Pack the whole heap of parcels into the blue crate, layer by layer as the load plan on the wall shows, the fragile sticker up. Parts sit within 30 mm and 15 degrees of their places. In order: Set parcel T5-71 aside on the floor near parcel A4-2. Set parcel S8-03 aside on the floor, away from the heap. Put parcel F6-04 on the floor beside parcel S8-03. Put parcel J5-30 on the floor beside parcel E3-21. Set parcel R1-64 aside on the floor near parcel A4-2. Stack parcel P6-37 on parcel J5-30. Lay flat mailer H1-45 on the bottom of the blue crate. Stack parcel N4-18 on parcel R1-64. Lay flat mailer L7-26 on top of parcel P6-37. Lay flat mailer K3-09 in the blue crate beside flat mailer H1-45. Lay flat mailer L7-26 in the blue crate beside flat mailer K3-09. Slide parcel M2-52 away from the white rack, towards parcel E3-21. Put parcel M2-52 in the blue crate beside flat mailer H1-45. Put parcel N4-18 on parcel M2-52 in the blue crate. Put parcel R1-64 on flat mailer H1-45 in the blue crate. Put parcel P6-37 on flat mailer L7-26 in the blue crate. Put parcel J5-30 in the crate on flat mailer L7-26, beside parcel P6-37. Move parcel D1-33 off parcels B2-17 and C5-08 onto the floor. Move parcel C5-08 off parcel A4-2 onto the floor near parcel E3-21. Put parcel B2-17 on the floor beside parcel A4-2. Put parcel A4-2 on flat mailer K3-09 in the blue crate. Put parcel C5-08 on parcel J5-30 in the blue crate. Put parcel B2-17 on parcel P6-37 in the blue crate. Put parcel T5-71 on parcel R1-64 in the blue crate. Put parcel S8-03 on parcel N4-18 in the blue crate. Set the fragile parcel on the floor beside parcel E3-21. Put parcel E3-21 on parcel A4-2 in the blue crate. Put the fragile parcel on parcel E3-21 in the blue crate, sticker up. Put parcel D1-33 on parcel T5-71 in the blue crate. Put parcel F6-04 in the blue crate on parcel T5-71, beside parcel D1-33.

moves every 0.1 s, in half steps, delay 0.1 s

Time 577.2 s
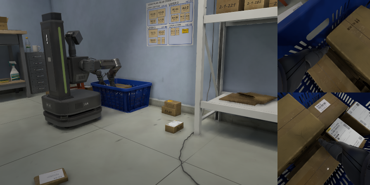C513 R420620829456569558563570465026t558574573i526607593m504617596r482611592l462591582e444540747 L401620847561568460539430440026t558426573i526393594m505382596r482389592l462408581e316540835

R503492497i501504497m500504497r500503497l499503497 L496494501i500498498m500497497r500497498l499496497
R503486497i501505496l499503497 L496486501i501497497
R501466497l499504497 L498466501i501495496
R501446497 L498446501i501495496m500499500
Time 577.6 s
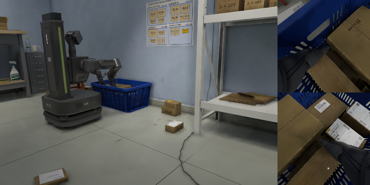C513 R420619828455568558562570465030t558574573i527611591m504621593r482614590l461594579e445540747 L400619847561568460539429441028t558426573i526392592m505379593r482386590l461404578e315540835

R500428500i500501499 L500430500
R500418500 L500418500
R500404500 L499404498
R500390500500500500500 L501388497
